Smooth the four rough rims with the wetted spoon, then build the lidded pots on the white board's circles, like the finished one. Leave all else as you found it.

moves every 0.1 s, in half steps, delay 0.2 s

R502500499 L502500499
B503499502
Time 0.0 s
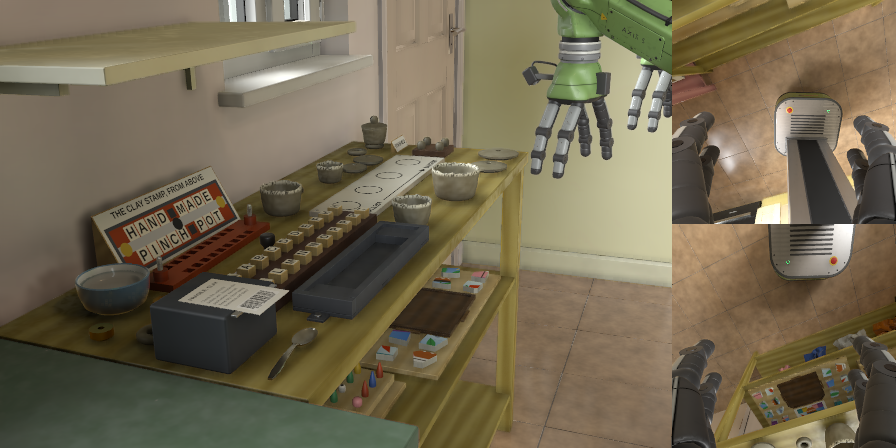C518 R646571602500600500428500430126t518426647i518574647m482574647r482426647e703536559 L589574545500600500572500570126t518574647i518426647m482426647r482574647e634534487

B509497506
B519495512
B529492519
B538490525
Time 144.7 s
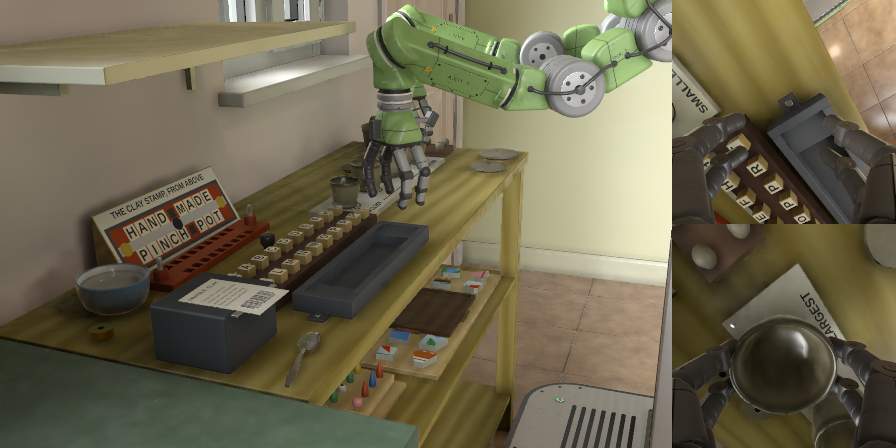C518 R540597704500600500551500414076t519452646i518545646m482546647r482452646e613550684 L523596578500600500551500414073t519545646i518456646m482456646r482545646e597552583

R502500499
Rt500508500i500486499m500486499r500514500
R502502499t500503500i500495500m500495500r500505500
Rt500499500i500501500m500501500r500499500
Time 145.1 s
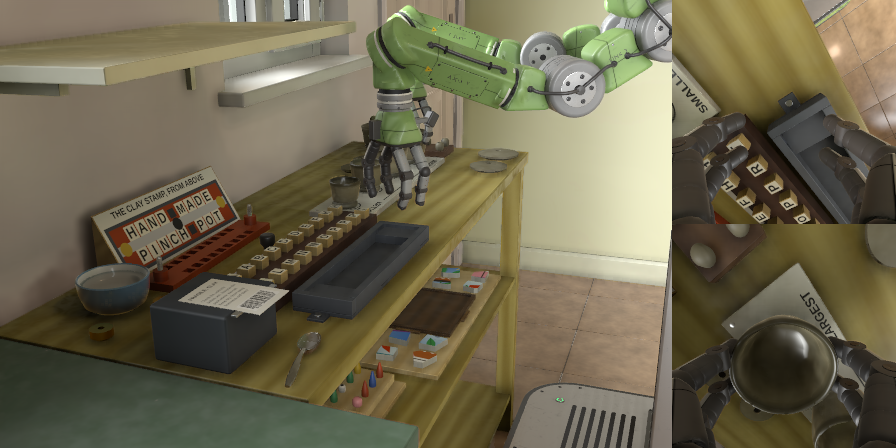C518 R540597704500600500551500414076t519452646i518545646m482546647r482452646e613550683 L523596578500600500551500414073t519545646i518456646m482456646r482545646e597552583

Rt500499500i500501500m500501500r500499500
Rt500498500i500502500m500502500r500498500
R502500499t500498500i500502500m500502500r500498500
R502496499t500494500i500507500m500507500r500495500
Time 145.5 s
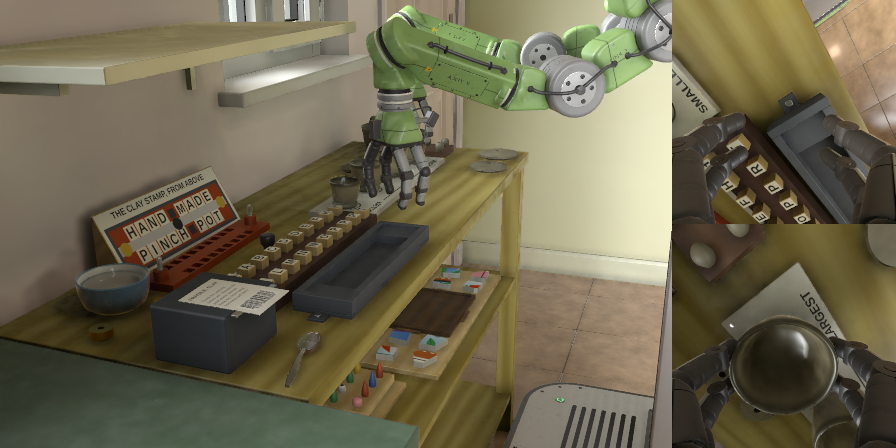C518 R540597704500600500551500414080t519451646i518547646m482547646r482450646e613550683 L523596578500600500551500414073t519545646i518456646m482456646r482545646e597552583

R503490501t500490500i500512500m500511500r500490500
R503484501i500511500m500510500
R502472499
R504460499m500503500
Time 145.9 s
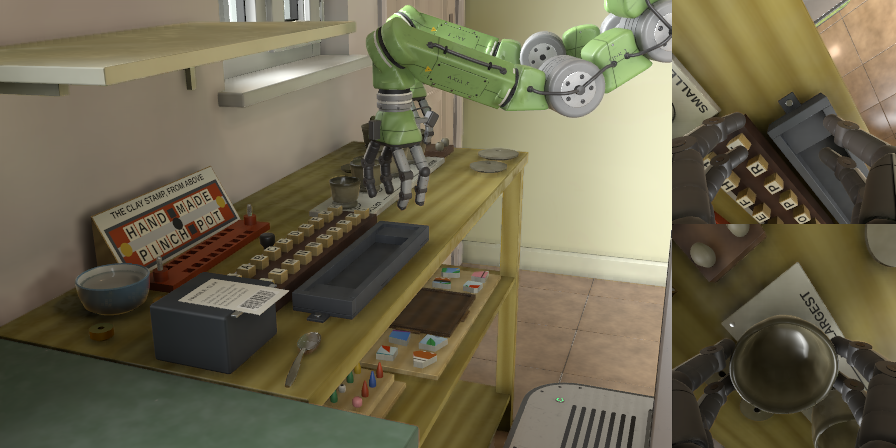C518 R540596704500600500551500414097t519443646i518556647m482556647r482443647e613549684 L523596578500600500551500414073t519545646i518456646m482456646r482545646e597552583

R514458498
R527464494
R556476485
R583486478
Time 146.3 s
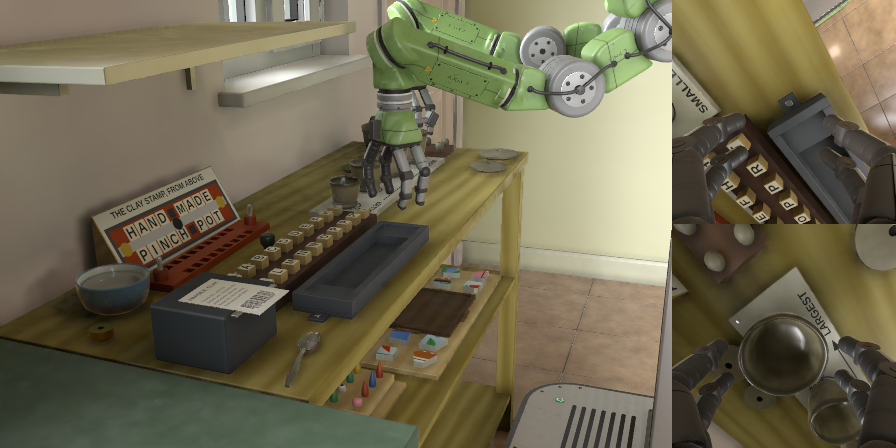C518 R541589703500600500551500414104t519440646i518560647m482560647r482440646e614546683 L523596578500600500551500414073t519545646i518456646m482456646r482545646e597552583

R601500475
R607512473e597522474
R607530473e597534474 Le498502501
R602546472
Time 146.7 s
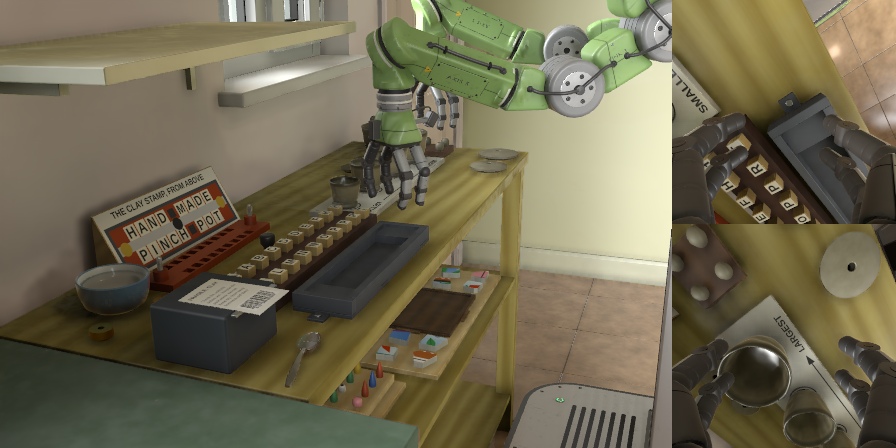C518 R558587699499600500551501414104t519440646i518560647m482560647r482440646e632548678 L523596578500600500551500414073t519545646i518456646m482456646r482545646e597552583

R591560476
R581568479
R566560484
R546542488
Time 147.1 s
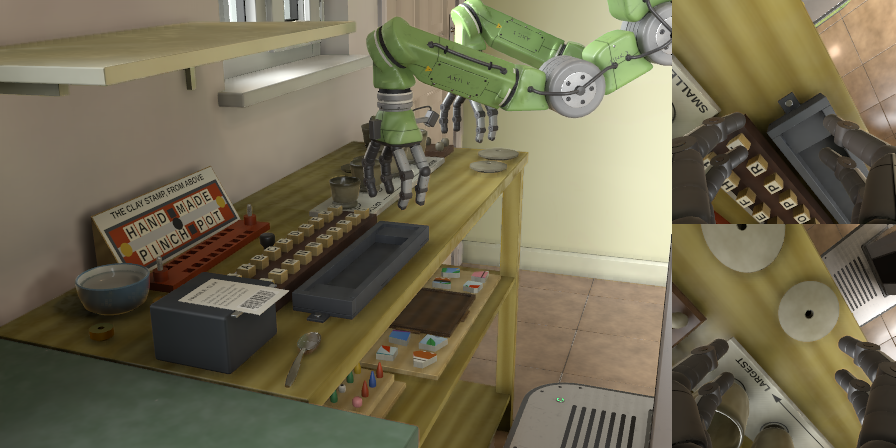C518 R578597694499600500551501414104t519440646i518560647m482560647r482440646e652557673 L523596578500600500551500414073t519545646i518456646m482456646r482545646e597552583

R523522493
R510508497
hold
hold
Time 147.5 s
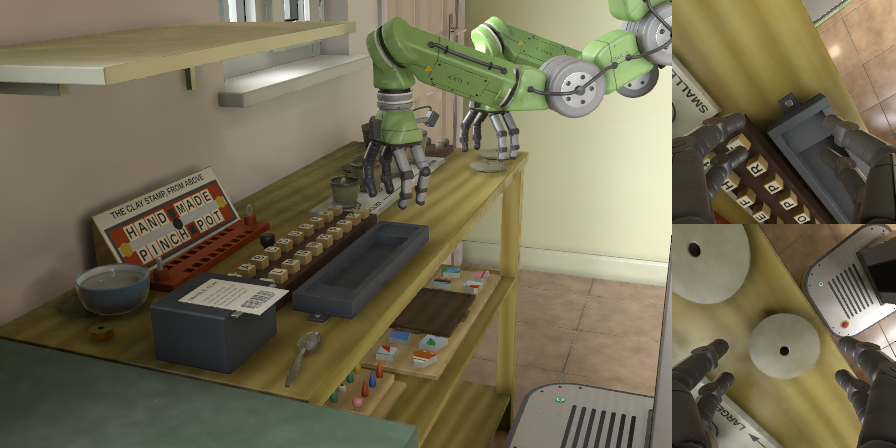C518 R586604692499600500551500414104t519440646i518560647m482560647r482440646e658559671 L523596578500600500551500414073t519545646i518456646m482456646r482545646e597552583

R500514500t500505500i500497500m500498500r500503500
R499526503t500507500i500495500m500495500r500505500
R501532502i500495500r500505500
R500528500t500502500i500495500m500495500r500506500
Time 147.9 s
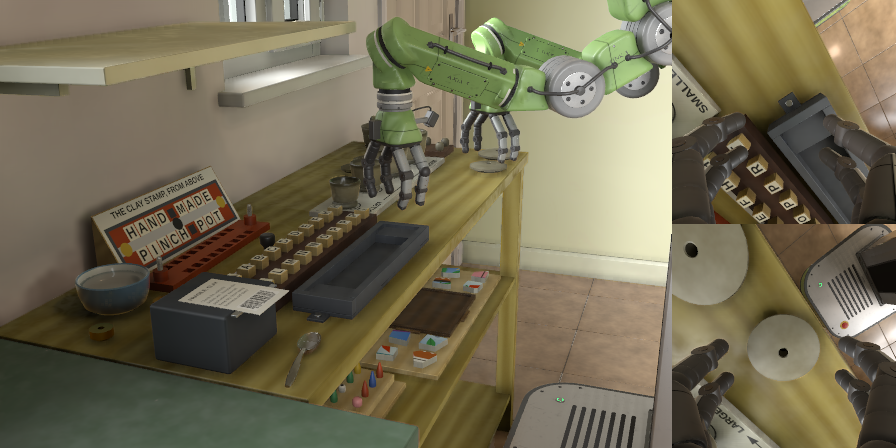C518 R586606692500600500551500414100t519443646i518558646m482559647r482441646e658561671 L523596578500600500551500414073t519545646i518456646m482456646r482545646e597552583

R502520499i500495500m500495500r500506500
R502510499t500501500i500495500m500495500r500506500
Rt500502500i500494500m500495500r500506500
Rt500503500i500494500m500495500r500506500
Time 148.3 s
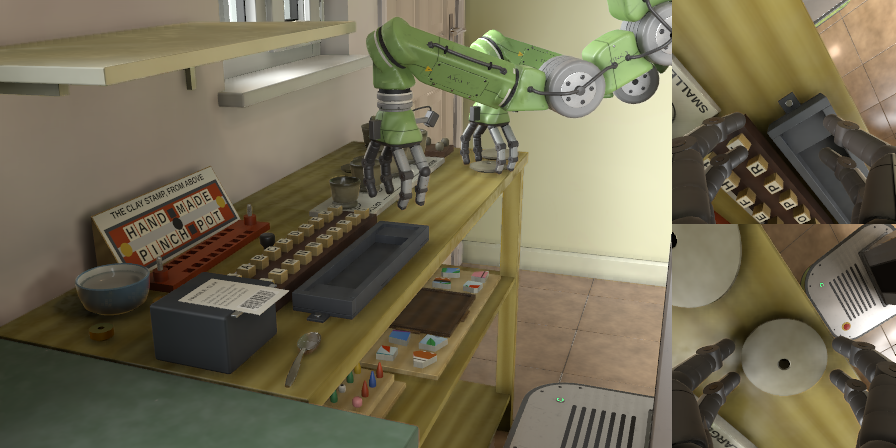C518 R586611692500600500551500414090t519446646i518552646m482553647r482448646e658563671 L523596578500600500551500414073t519545646i518456646m482456646r482545646e597552583

Rt500504500i500495500m500495500r500506500
Rt500504500i500495500m500495500r500506500
Rt500504500i500495500m500495500r500505500
Rt500504500i500499500m500495500r500500501
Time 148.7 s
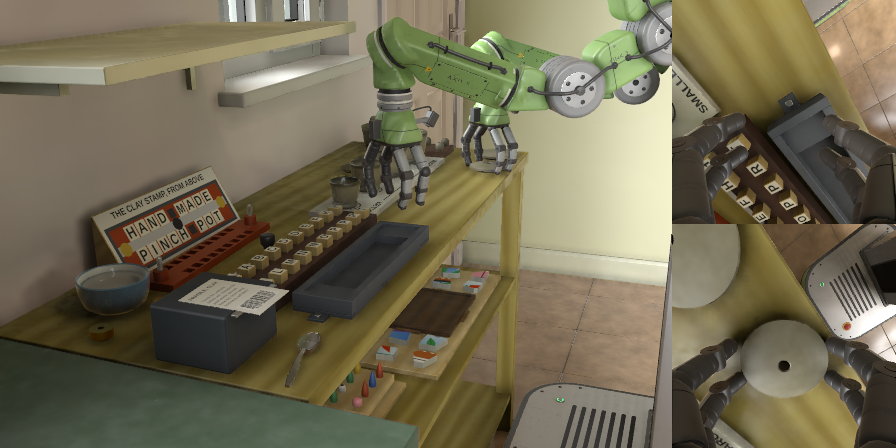C518 R586612692500600500551500414080t519450646i518546646m482547647r482455646e658563671 L523596578500600500551500414073t519545646i518456646m482456646r482545646e597552583

Rt500504500m500499500
Rt500504500m500501500
Rt500499500r500499500
Rt500503500i500494500m500493500r500505499
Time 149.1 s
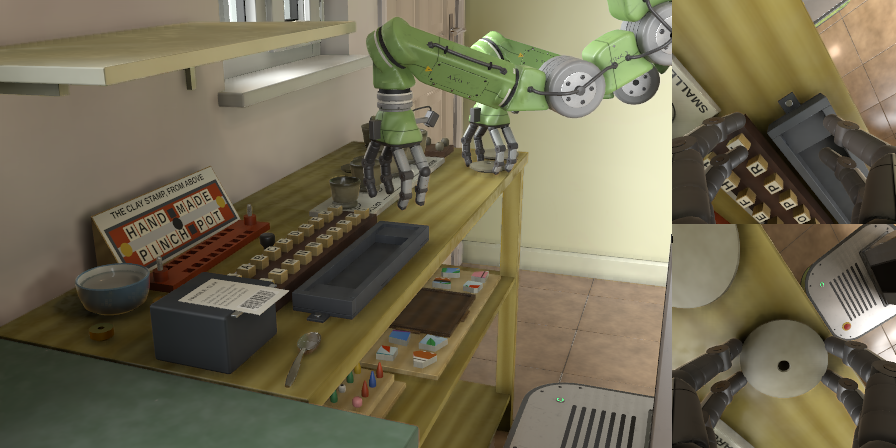C518 R586612692500600500551500414076t519454646i518546646m482545647r482454647e658563671 L523596578500600500551500414073t519545646i518456646m482456646r482545646e597552583

R500498500t500507500i500488500m500488499r500511499
R500490500t500510500i500484499m500484499r500515499
R498480501
R488464495
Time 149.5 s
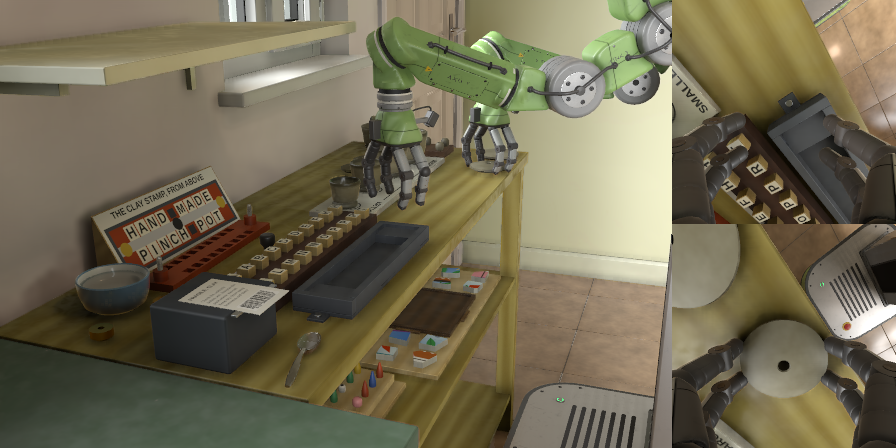C518 R585611692500600500551500414073t519455647i518544647m482543647r482455647e658563671 L523596578500600500551500414073t519545646i518456646m482456646r482545646e597552583

R470450490m500487499
R444440482
R424434477
R415432474
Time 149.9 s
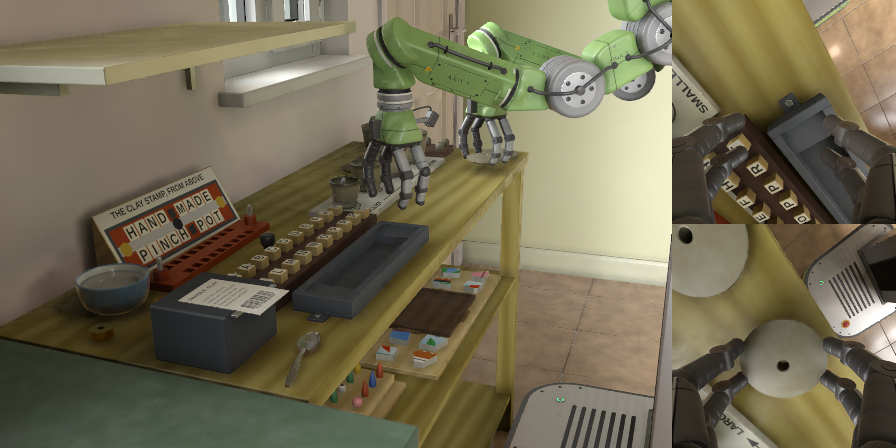C518 R583605691500600500551500414072t519456647i518544647m482543647r482456647e655560672 L523596578500600500551500414073t519545646i518456646m482456646r482545646e597552583

R412434473
R412444473
R416456474
R433474479
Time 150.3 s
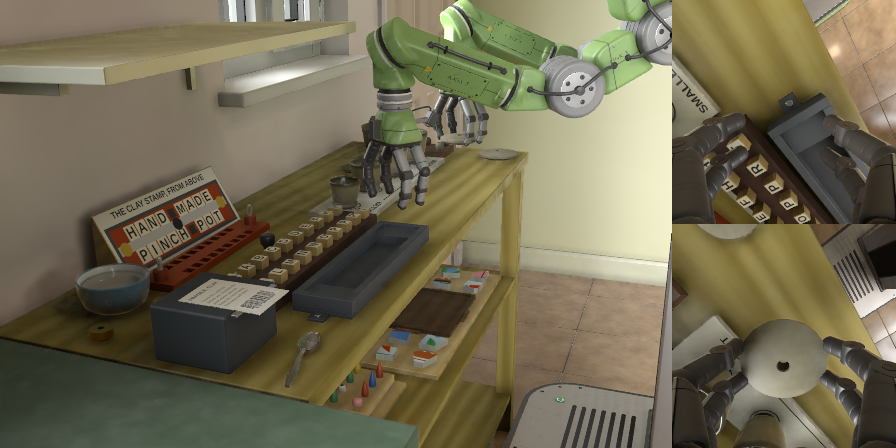C518 R563590685501600500551500414072t519456647i518544647m482543647r482456647e633551675 L523596578500600500551500414073t519545646i518456646m482456646r482545646e597552583

R451488484
R475498493
hold
R504500501
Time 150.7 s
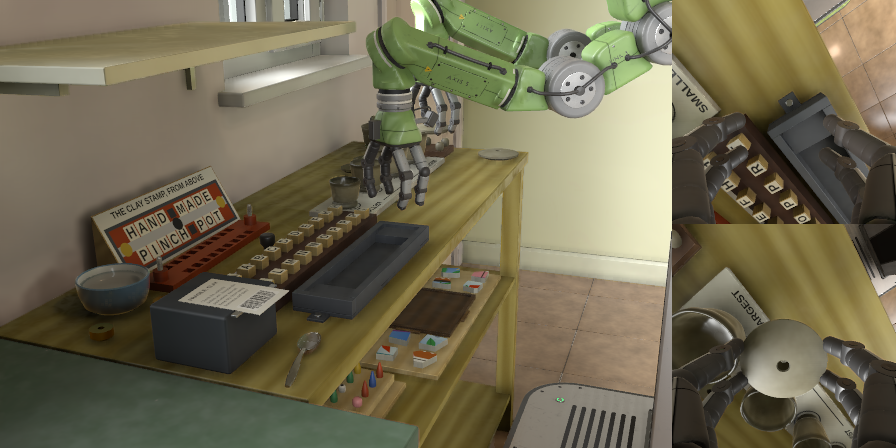C518 R551586681501600500551500414072t519456647i518544647m482543647r482456647e623548675 L523596578500600500551500414073t519545646i518456646m482456646r482545646e597552583

hold
hold
hold
R501500502
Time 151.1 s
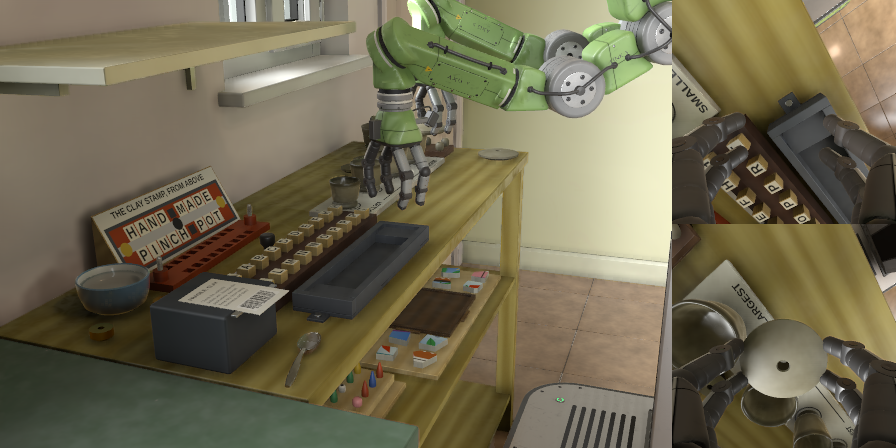C518 R550586681500600500551500414072t519456647i518544647m482543647r482456647e622549675 L523596578500600500551500414073t519545646i518456646m482456646r482545646e597552583

hold
hold
R500498500
R486498494e487490500
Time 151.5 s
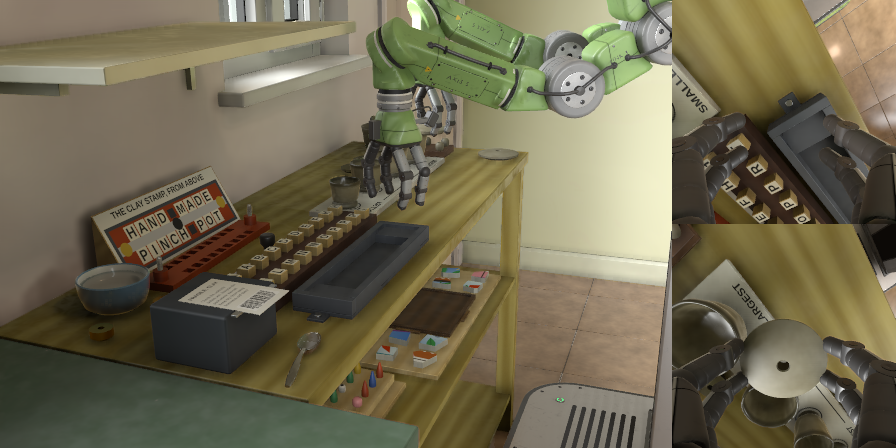C518 R549586681500600500551500414072t519456647i518544647m482543647r482456647e622549675 L523596578500600500551500414073t519545646i518456646m482456646r482545646e597552583

R467500489e470486499
R444502482e451480496
R430504478e437482494
R425502475
